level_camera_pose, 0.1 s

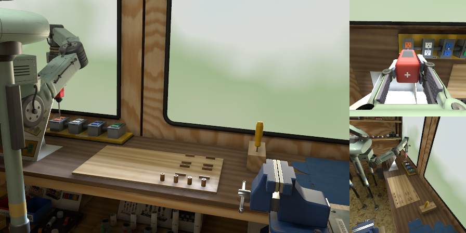R -573 264 1663, -1 100 3, 97 1 -23, 41. Base. Camera 529, 1 24 97, 100 -4 0
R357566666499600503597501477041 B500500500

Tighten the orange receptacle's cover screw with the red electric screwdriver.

R357568666499600501597501477030
